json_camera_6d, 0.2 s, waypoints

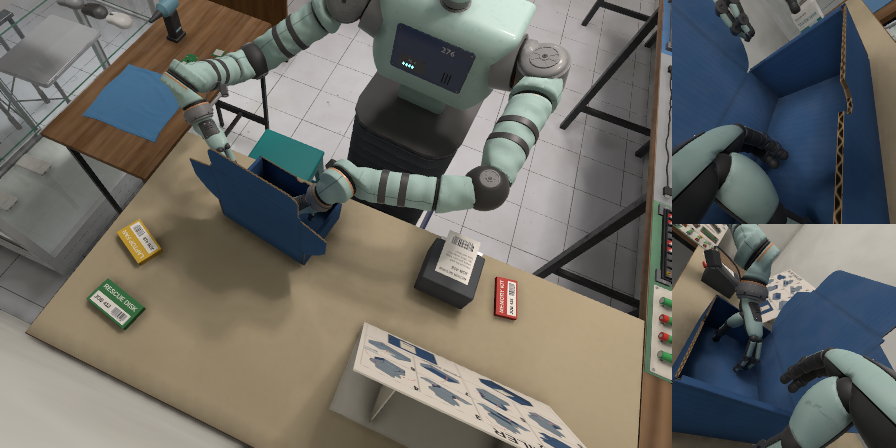R -247 -136 954, 13 65 74, 48 62 -63, 66, tips 12 -1 104, 17 79 105, 3 78 105. L -102 -10 1006, -10 44 89, 97 -14 18, 66, tips 12 1 104, 18 -78 105, 3 -78 104. Base. Camera 905, 9 -46 -88
{"right": {"position": [-0.247, -0.136, 0.954], "rotation": [0.869, -0.438, 0.228, 0.476, 0.617, -0.627], "gripper": 0.066, "thumb": [0.012, -0.001, 0.104], "index": [0.017, 0.079, 0.105], "middle": [0.003, 0.078, 0.105]}, "left": {"position": [-0.102, -0.010, 1.006], "rotation": [-0.209, -0.887, 0.411, 0.973, -0.145, 0.182], "gripper": 0.066, "thumb": [0.012, 0.001, 0.104], "index": [0.018, -0.078, 0.105], "middle": [0.003, -0.078, 0.104]}, "base": [0.000, 0.000, 0.000]}

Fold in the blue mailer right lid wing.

{"right": {"position": [-0.276, -0.154, 0.947], "rotation": [0.922, -0.344, -0.177, 0.107, 0.666, -0.738], "gripper": 0.066, "thumb": [0.012, 0.000, 0.104], "index": [0.017, 0.079, 0.105], "middle": [0.003, 0.078, 0.105]}, "left": {"position": [-0.102, -0.004, 1.016], "rotation": [-0.206, -0.889, 0.409, 0.974, -0.145, 0.177], "gripper": 0.065, "thumb": [0.013, -0.001, 0.105], "index": [0.018, -0.078, 0.105], "middle": [0.003, -0.078, 0.106]}, "base": [0.000, 0.000, 0.001]}
